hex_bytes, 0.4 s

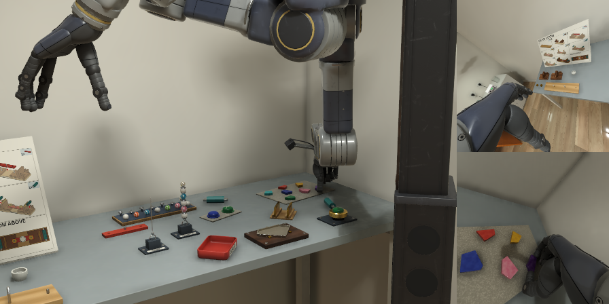R 271 586 1866, 0 100 0, 18 0 98, 18, tips 17 22 106, 17 68 108, 6 44 74, -10 40 66, -21 39 60. L -249 146 953, 0 100 0, 96 0 -27, 96, tips 15 12 123, 21 -106 124, 4 -106 125, -13 -107 122, -28 -104 102. Base. Camera 586, -1 24 97, 100 3 0

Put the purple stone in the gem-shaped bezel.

7FE8017DF800800800FA97FD8267F88017E37F58007FF7C78018017C67FC8007D7800800800800800800000800800800800800800800800800800800800800800800800800800
